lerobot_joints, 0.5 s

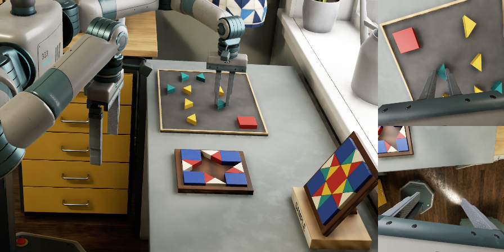R joints 108 69 -72 131 -60 111 -111, 381 -351 227, 0 0 -100, 0 -100 0, 128. L joints 94 56 -95 103 92 -88 -36, 592 350 31, 0 0 -100, -99 -12 0, 27. Torso joints 632. Camera 706 -1547 967, -10 87 -48, 98 16 8
{"right_j1.pos": 108.3, "right_j2.pos": 69.2, "right_j3.pos": -72.1, "right_j4.pos": 131.5, "right_j5.pos": -60.5, "right_j6.pos": 110.8, "right_j7.pos": -111.1, "right_grip.pos": 100, "left_j1.pos": 93.9, "left_j2.pos": 56.0, "left_j3.pos": -94.7, "left_j4.pos": 103.5, "left_j5.pos": 91.7, "left_j6.pos": -87.9, "left_j7.pos": -35.9, "left_grip.pos": 21, "t1.pos": 631.8}

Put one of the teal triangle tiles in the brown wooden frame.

{"right_j1.pos": 108.3, "right_j2.pos": 69.2, "right_j3.pos": -72.1, "right_j4.pos": 131.4, "right_j5.pos": -60.4, "right_j6.pos": 110.8, "right_j7.pos": -111.1, "right_grip.pos": 100, "left_j1.pos": 97.2, "left_j2.pos": 48.9, "left_j3.pos": -93.6, "left_j4.pos": 105.5, "left_j5.pos": 95.1, "left_j6.pos": -90.4, "left_j7.pos": -25.4, "left_grip.pos": 17, "t1.pos": 631.0}
